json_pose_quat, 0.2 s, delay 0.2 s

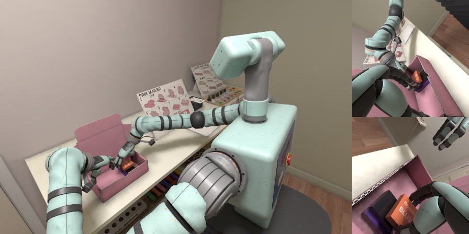R 516 163 55, 18 -1 -98, 6 100 0, 48, tips 13 8 105, 18 69 105, 4 70 105. L 446 300 144, 27 -4 -96, -15 99 -9, 66, tips 12 0 104, 18 -78 106, 4 -79 105. Base. Camera -54 492 632, 56 -68 -47, -77 -63 0
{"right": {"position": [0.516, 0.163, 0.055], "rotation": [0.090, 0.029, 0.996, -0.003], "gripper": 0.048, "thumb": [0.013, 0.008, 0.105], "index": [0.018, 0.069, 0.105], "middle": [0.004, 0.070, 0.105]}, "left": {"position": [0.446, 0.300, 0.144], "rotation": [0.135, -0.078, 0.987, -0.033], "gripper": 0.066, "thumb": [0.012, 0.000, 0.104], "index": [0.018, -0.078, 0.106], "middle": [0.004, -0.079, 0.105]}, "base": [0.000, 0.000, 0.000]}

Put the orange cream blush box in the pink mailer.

{"right": {"position": [0.516, 0.161, 0.055], "rotation": [0.090, 0.030, 0.996, -0.003], "gripper": 0.034, "thumb": [0.014, 0.017, 0.104], "index": [0.018, 0.063, 0.105], "middle": [0.004, 0.067, 0.105]}, "left": {"index": [0.018, -0.079, 0.106]}}
